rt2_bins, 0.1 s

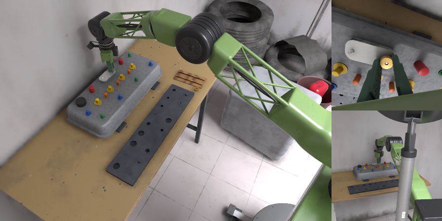R 1137 178 105, 1 0 -100, 73 -69 1, 23. Camera 301 666 933, 44 -46 -77, -72 -70 0

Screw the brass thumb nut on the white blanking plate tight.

0 128 128 128 127 128 97 223
